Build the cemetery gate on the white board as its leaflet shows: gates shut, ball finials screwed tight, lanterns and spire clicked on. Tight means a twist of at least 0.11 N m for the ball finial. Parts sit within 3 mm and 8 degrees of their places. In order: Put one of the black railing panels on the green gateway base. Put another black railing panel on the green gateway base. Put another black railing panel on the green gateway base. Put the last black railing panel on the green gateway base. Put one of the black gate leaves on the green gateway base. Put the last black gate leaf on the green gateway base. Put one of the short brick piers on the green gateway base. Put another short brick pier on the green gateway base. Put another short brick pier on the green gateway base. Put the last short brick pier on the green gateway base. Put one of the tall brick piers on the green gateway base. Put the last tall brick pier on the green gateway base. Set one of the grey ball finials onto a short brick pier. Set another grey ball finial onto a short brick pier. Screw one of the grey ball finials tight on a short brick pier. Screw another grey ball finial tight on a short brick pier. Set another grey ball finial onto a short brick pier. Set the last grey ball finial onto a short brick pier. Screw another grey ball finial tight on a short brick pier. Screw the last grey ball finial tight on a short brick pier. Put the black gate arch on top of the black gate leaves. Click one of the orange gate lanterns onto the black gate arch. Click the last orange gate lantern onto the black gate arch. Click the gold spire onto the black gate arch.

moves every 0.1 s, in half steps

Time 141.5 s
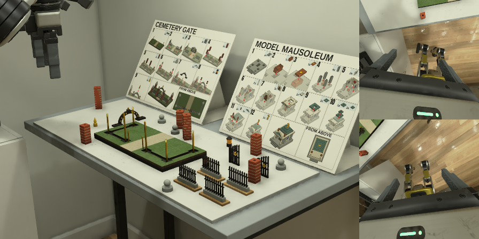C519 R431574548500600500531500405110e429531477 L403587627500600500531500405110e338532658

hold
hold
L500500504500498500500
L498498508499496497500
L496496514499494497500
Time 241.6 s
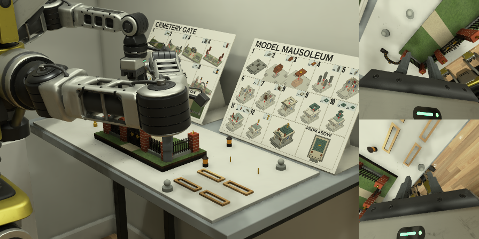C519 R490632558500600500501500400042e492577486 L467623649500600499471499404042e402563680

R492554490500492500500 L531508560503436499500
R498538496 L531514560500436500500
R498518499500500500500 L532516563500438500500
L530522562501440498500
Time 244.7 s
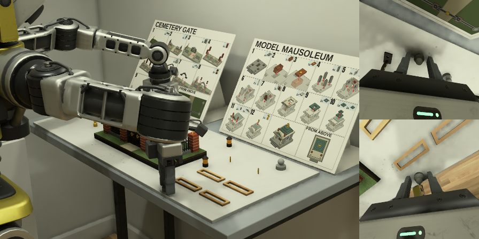C519 R489650557500600500531500405042e492580487 L481650676500600500574500433042e411578676

R501500498500500500460 L500500500500500500460
R500500500500500500460 L500500500500500500460
R500500500500500500473 L500500500500500500470
hold
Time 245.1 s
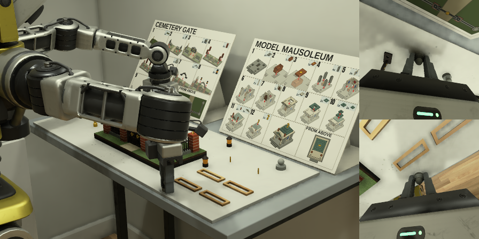C519 R489650557500600500531500405024e492580487 L481650676500600500574500433024e411578676

hold
hold
R500488500 L498488499
R499472502 L498474499
R500454507500496500500 L495456497500498500500
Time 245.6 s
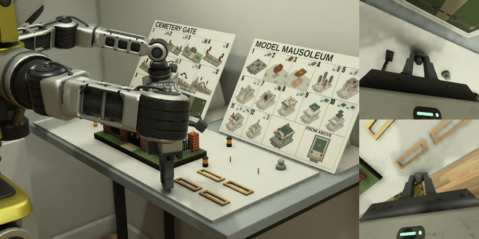C519 R489647557500600500531500405024e492580486 L481647676500600501574500433024e411577676

R501442513500492500500 L490444493500494500500
R500440522500484500500 L482440488500488500500e480460511
R498446530500476500500 L473446479499482502500e475458512
R498456538500466500500 L467456475499476502500
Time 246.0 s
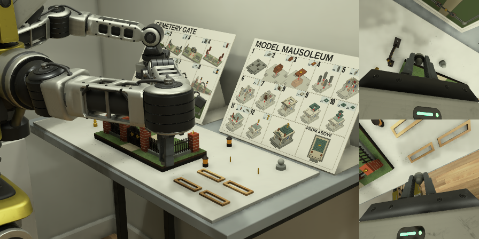C519 R489633563500600500545500410024e495577490 L477634672500600501581500442024e406569679

R498464545500458500500 L462464471499468502500
R498472552500450500500e530474559 L455470467500460500500
R498478557500442500500 L450474463500454500500
R498484557500438500500 L447480461499450502500
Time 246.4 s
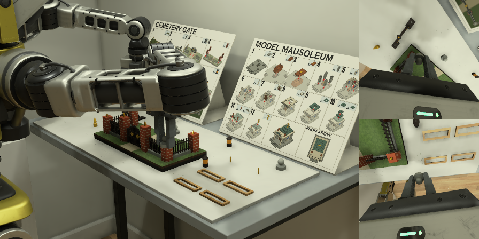C519 R488628574500600500576500435024e501572501 L467628665500600501595500469024e398563682

R498488557500438500500 L446484458497446501500e463472511
R498492559500438500500 L445488457498442499500
R498496559500440500500 L443492456500442500500
R499502555501450498500 L443496456499444502500
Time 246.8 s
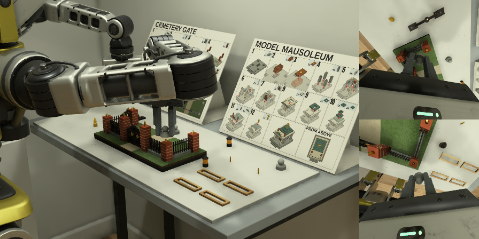C519 R488626585500600499595500470024e505570515 L456626657501600500600499505024e391558685

R499506548503462499500 L443498456499448502500
R498512530502476501500 L447504461499456502500
R499516516500488500500 L457512468499466502500e484488501
L473516479500480500500
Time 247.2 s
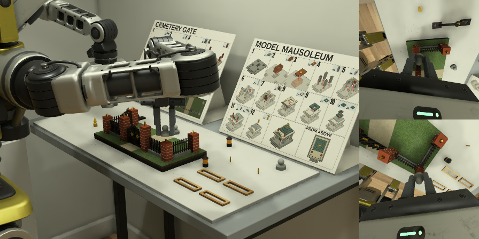C519 R487629592500600500599500490024e507570523 L444627648500600500592500539024e385555686

R502504501500498500500 L486518488500492500500
L493512495
L498504499
L501500498500500500500
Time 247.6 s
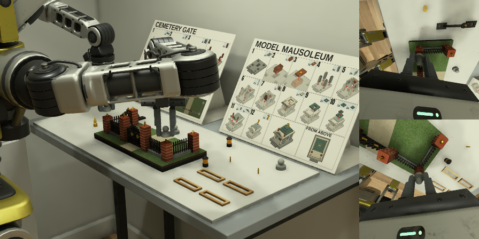C519 R488629592500600500600500491024e507570523 L443629647500600500591500541024e385556686

hold
L500500500
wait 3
R500506500 L500506500
R499510502 L502512501500498500500
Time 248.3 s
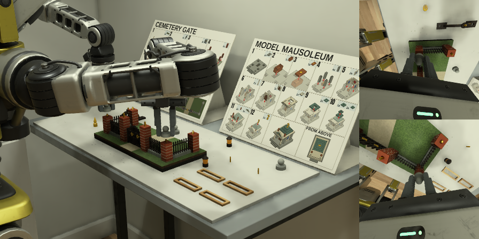C519 R488629592500600500600500490024e507571523 L443629647500600500591500541024e385556686

R499512502 L502514501
R500512500 L500512500
R500512500 L500510500
R500510500 L500510500
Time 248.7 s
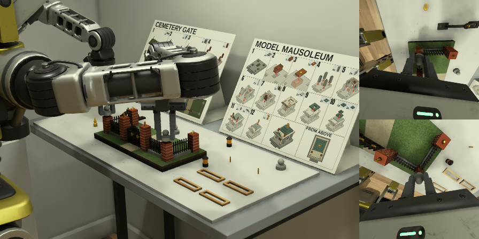C519 R488632593500600500600500490024e507572523 L443632647500600500591500542024e386557686

R500506500
hold
hold
R500502500500548500500e499494502 L500502500500548500500
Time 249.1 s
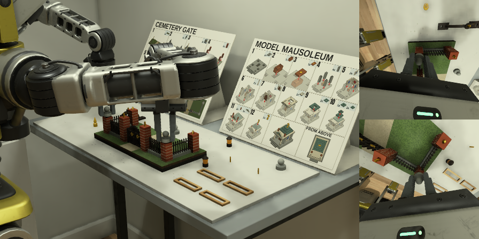C519 R488633592500600500599500487024e507572523 L443633647500600500592500538024e386557686

R500502500500596500500 L500502500500596500500
R500502500500616500500 L500502500500614500500e501512503
R500502500500616500500 L500502500500616500500
R500502500500616500500e499492502 L500502500500618500500
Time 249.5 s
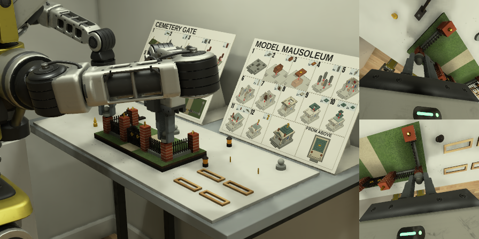C519 R488633592500600500556500417024e507571523 L443633647500600500590500457024e386560687

R500502500500618500500 L500502500500616500500
R500502500501618498500 L500502500500616500500e498508503
R500502500500616500500 L497502501500616500500
R500502500500616500500 L497502501500616500500
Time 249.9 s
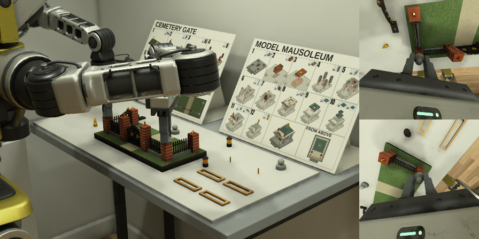C519 R488633592500600500484500401024e507570523 L444633647500600500536500407024e386562687

R500502500500616500500 L497502501499614502500e502510501
R500502500500616500500 L499502502501614503500
R500502500500616500500e499492497 L498502503502616501500
R500502500500616500500 L498502503500616500500
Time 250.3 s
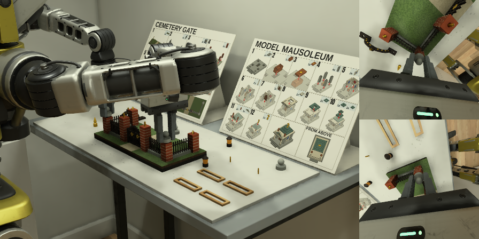C519 R488633592500600500409500458024e507570523 L443633646500600500443500418024e386564688

R500502500500616500500 L498502503502616501500e499506502
R500502500500618500500 L498502503502616501500
R500502500500618500500e499492502 L498502503502616501500
R500502500500616500500 L499502504502614501500
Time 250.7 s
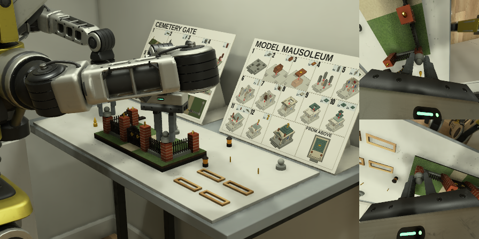C519 R488633592500600500409500542024e507568523 L443633646500600500401500489024e386566689

R500502500500616500500 L499502504502614501500e499506502
R500502500500616500500 L499502504500616500500
R500502500500616500500 L499502504500616500500e496504502
R500502500500616500500 L499502504502616501500
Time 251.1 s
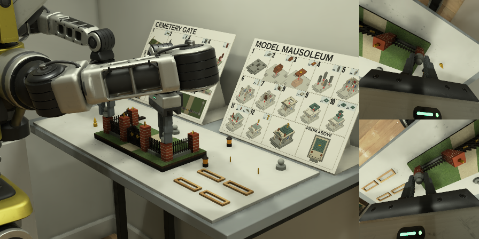C519 R488633592500600500473500596024e507568523 L443633646500600500427500568024e385568689

R500502500500616500500e499492502 L502502504502616501500
R500502500500616500500 L502502504500614500500
R500502500500616500500 L502502504501614498500e500506500
R500502500500616500500 L502502504501616498500
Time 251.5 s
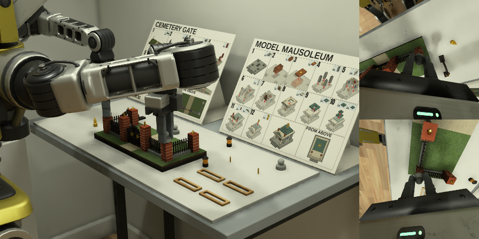C519 R488633592500600500556500583024e506567524 L443633647500600500504500600024e385569689

R500502500500608500500e498488503 L502502501500608500500
R500500500500568500500 L502502501500568500500
R500500500500526500500
hold
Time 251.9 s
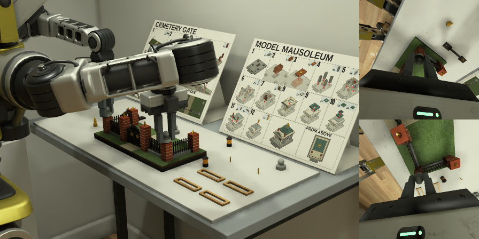C519 R488633592500600500585500553024e506565524 L443633647500600500544500590024e385570689

hold
R500500500500450500511 L502500501500450500511
R500500500500400500500 L502500501500400500500e501492498
R500498500500380500500 L502500501501380498500
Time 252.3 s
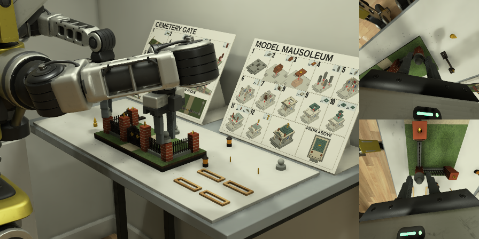C519 R488633592500600500560500580035e506566524 L443633647499600500510500600035e386569689

R500498500500378500500 L500498500501380498500
R500500500500378500500 L500500500500380500500e501492498
R502502501500380500500 L500500500500380500500
R502500501500380500500e500502500 L500500500500380500500e502488497
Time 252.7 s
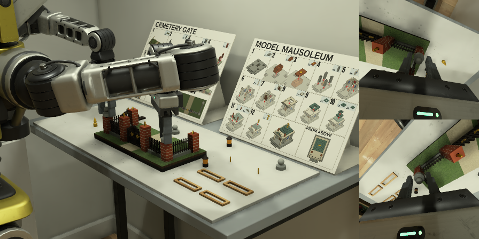C519 R488633592500600500464500593035e507568524 L443633647500600500421500562035e386568689

R500500500500380500500 L500500500500380500500
R500500500500380500500 L500500500500380500500
R500500500500380500500e500502500 L500500500500380500500e501490498
R500500500500380500500 L500500500500380500500
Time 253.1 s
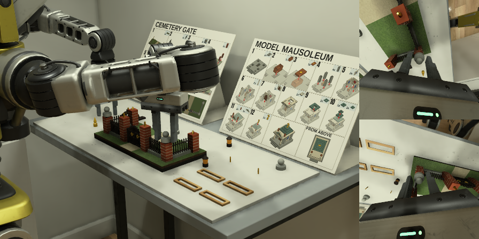C519 R488633593500600500405500531035e507568524 L443633647500600500403500477035e386566689

R500500500500378500500 L500500500500380500500
R500500500500378500500 L500500500500380500500e502492497
R500500500500380500500 L500500500500380500500
R498500499500380500500e500500500 L500500500500380500500e503490495
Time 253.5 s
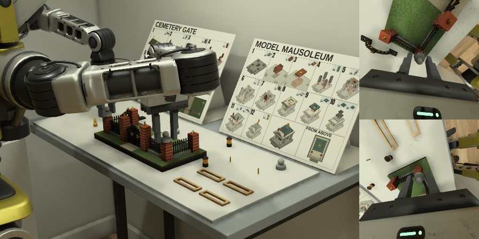C519 R487633592500600500417500445035e507570524 L443633647500600500457500410035e386564688

R500500500500380500500 L500500500500380500500
R500500500500380500500 L500500500500380500500
R500502500500380500500 L500500500500380500500e499486497
R500500500500378500500 L500500500500380500500
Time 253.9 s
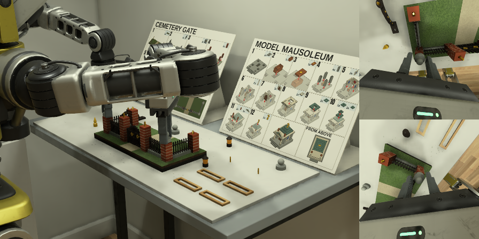C519 R487633593500600500491500400035e507571523 L443633647500600500543500410035e386562688

R500500500500378500500e500500500 L500500500500380500500
R500500500500380500500 L500500500500380500500
R500500500498380499500 L500500500501380498500e501486496
R501500498498380499500 L500500500501380498500
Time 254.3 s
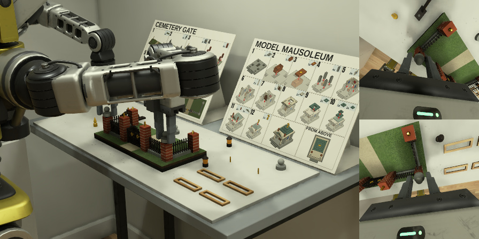C519 R487633592500600500564500423035e507571523 L443633647500600500594500466035e386560687

R502500501500380500500e500500500 L500500500500380500500e502484494
R500500500499380502500 L500500500500380500500
R500500500500386500500 L500500500500388500500
R500500500500428500500 L500500500500428500500
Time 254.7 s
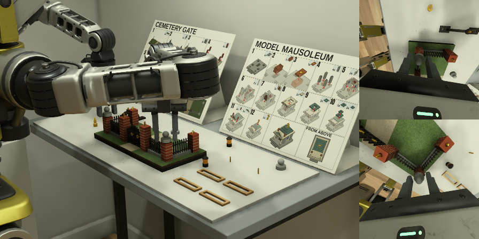C519 R488633592500600500600500507035e507572523 L443633647500600500583500556035e386557686

R500500500500474500500
hold
hold
R500502500500550500465 L500502500500550500465e499502502
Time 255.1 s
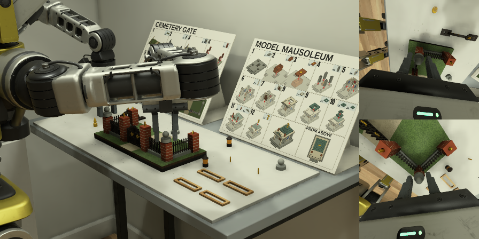C519 R488633592500600500600500508035e507572523 L443633647500600501582500557035e387557686

R500504500500600500500 L500502500500600500500
R500502500500620500500e499492502 L500502500500618500500
R500502500500620500500 L500502500500620500500
R500502500500620500500 L500502500500620500500e497510505
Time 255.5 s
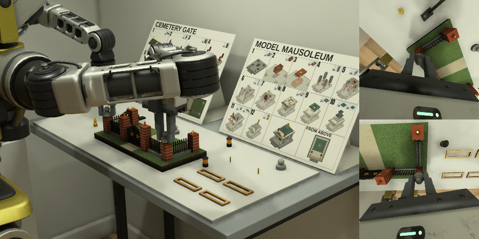C519 R487633592500600500570500429024e507571523 L443633647500600501596500474024e386560687

R500502500500622500500 L500502500499620502500
R500502500500622500500 L498502499499620502500
R500502500500620500500e499494502 L497502501500620500500e499510502
R500502500500620500500 L497502501500620500500
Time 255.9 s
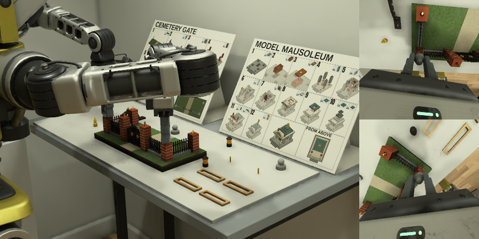C519 R487633592500600500488500401024e507571523 L444633647501600500540500408024e386562687

R500502500500622500500 L497502501501620503500
R500502500500622500500 L497502501501620503500e501508503
R500502500500620500500 L497502501502622501500
R500502500500620500500e499492502 L499502502502622501500
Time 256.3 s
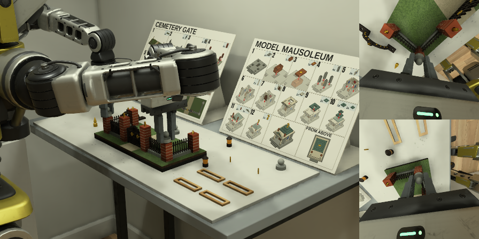C519 R488633593500600500415500448024e507570524 L443633647500600500453500412024e386564688

R500502500500622500500 L498502503502620501500
R500502500500622500500 L498502503502620501500e499504502
R500502500500620500500 L498500503502620501500
R500502500500620500500 L498500503502620501500
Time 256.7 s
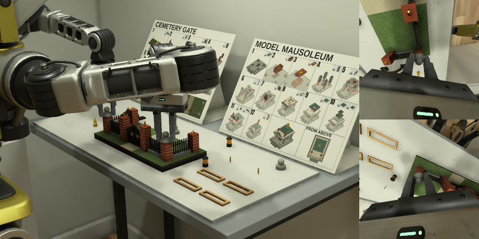C519 R488633593500600500406500534024e507569524 L443633646500600500402500481024e386566688

R500502500500622500500e498494499 L498500503502620501500e499506502
R500502500500622500500 L499500504502620501500
R500502500500620500500 L501500503502620501500
R500502500500620500500 L501500503502620501500e502506501
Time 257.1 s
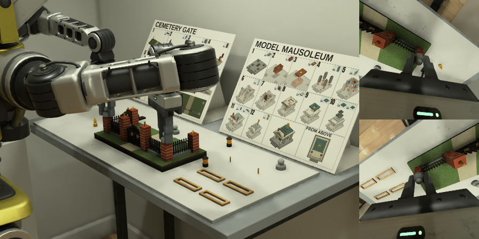C519 R488633593500600500458500591024e507568524 L443633646500600500417500556024e386568689

R500502500500622500500 L501500503500620500500
R500502500500622500500e499490502 L501500503500620500500e500500500
R500502500500620500500 L501500503500620500500
R500502500500620500500 L501500503500620500500
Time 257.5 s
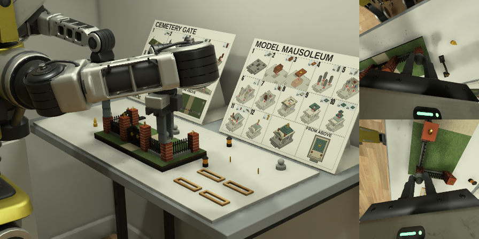C519 R488633592500600500555500584024e506567524 L443633647500600500503500600024e385569689

R500500500500612500500 L502500501500612500500e500504500
R500500500500572500500 L502500501500570500500
L502500501500526500500
hold
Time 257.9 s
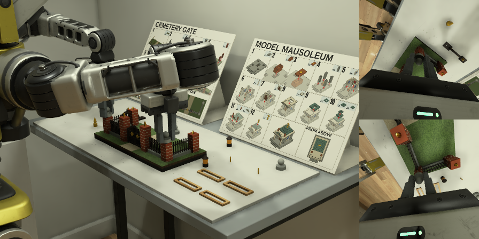C519 R488633592500600500585500553024e506567524 L443633647500600500544500590024e385570689

hold
R500500500500450500511e500498500 L502500501500448500511
R500500500500400500500 L500498500500400500500
R500498500500380500500 L500498500500380500500
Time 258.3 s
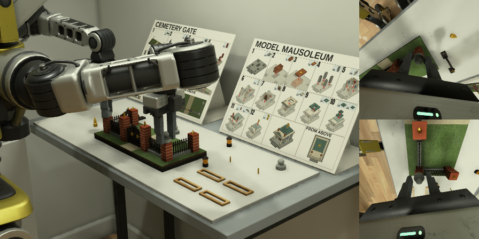C519 R488633592500600500561500580035e506567524 L443633647500600500510500599035e385569689

R500498500500380500500e500502500 L500500500500378500500e501492498
R500500500500380500500 L500500500500380500500
R500500500500380500500 L500500500502380501500
R500500500500380500500 L500500500500380500500e502490497
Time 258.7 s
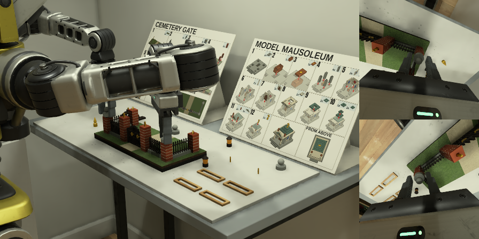C519 R487633592500600500465500594035e507568524 L443633647500600500421500561035e386568689

R500500500500380500500e500500500 L500500500501380498500
R500500500500378500500 L500500500500380500500
R500500500500378500500 L500500500500380500500
R500502500500380500500 L500500500500380500500e502490497
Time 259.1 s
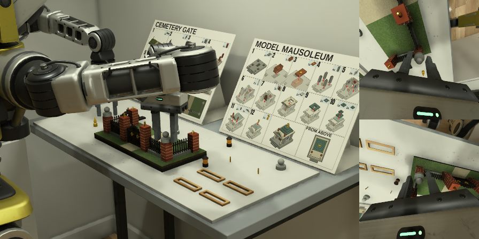C519 R487633592500600500409500541035e507569524 L443633647500600500401500488035e385566689

R500500500500380500500 L498500499500380500500
R500500500500380500500e501500496 L498500499500380500500
R500500500500380500500 L500500500500380500500
R500500500500380500500 L501500498500380500500e502490497
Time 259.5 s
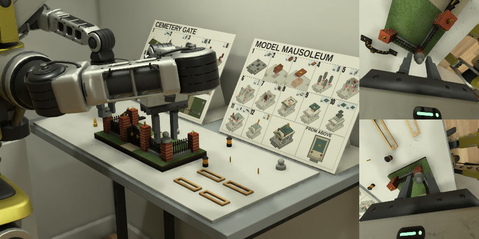C519 R487633592501600500416501445035e507570523 L443633647500600500457500410035e386564688

R500500500499378502500 L500500500500378500500
R500500500499378502500e501502498 L500500500500378500500
R500500500500380500500 L500500500500380500500
R500500500500380500500 L500500500500380500500e499486497
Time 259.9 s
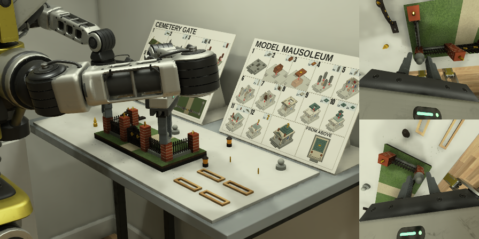C519 R487633592500600500480500402035e507571523 L443633647500600500533501406035e386562688

R500500500500380500500 L500500500500380500500
R500500500500380500500e500500500 L502500501501380498500
R500500500500378500500 L500500500501380498500
R500500500500378500500 L500500500500380500500e501486496
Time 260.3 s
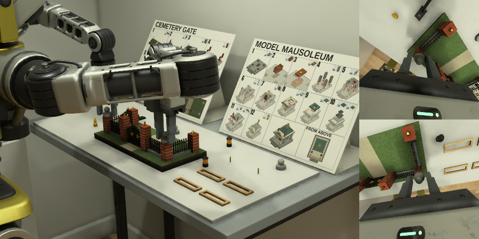C519 R487633592500600500572500431035e507571523 L443633647500600501598500478035e386560687

R500500500500380500500 L500500500500380500500
R502500501500380500500e499500504 L500500500500380500500
R500500500500388500500 L500500500499388497500
R500500500500430500500 L500500500501428498500
